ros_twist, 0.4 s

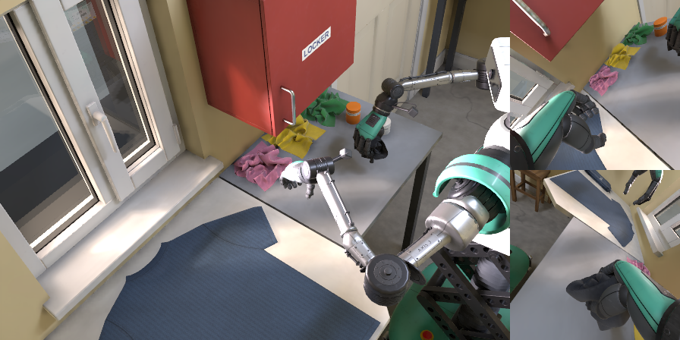R 473 -49 848, 0 -3 -100, 17 98 -3, 21, tips 15 29 124, 21 66 125, 4 65 125, -13 60 122, -28 62 110. L 494 302 968, 0 0 -100, -94 34 0, 40, tips 15 -20 124, 21 -74 125, 4 -75 125, -13 -75 122, -28 -77 109. Base. Camera -141 1103 2169, 49 -47 -73, -76 -64 -9

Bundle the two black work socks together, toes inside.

right_twist: {linear: {x: -0.063, y: -0.114, z: 0.010}, angular: {x: -0.07, y: 0.02, z: -0.63}}
right_gripper: {position: 0.020}
right_thumb: {thumb_x: 0.000, thumb_y: 0.000, thumb_z: 0.000}
right_index: {index_x: 0.000, index_y: 0.000, index_z: 0.000}
right_middle: {middle_x: 0.000, middle_y: 0.000, middle_z: 0.000}
right_ring: {ring_x: 0.000, ring_y: 0.000, ring_z: 0.000}
right_little: {little_x: 0.000, little_y: 0.000, little_z: 0.000}
left_twist: {linear: {x: 0.000, y: 0.000, z: 0.000}, angular: {x: 0.00, y: 0.00, z: 0.00}}
left_gripper: {position: 0.040}
left_thumb: {thumb_x: 0.000, thumb_y: 0.000, thumb_z: 0.000}
left_index: {index_x: 0.000, index_y: 0.000, index_z: 0.000}
left_middle: {middle_x: 0.000, middle_y: 0.000, middle_z: 0.000}
left_ring: {ring_x: 0.000, ring_y: 0.000, ring_z: 0.000}
left_little: {little_x: 0.000, little_y: 0.000, little_z: 0.000}
cmd_vel: {linear: {x: 0.000, y: 0.000}, angular: {z: 0.000}}
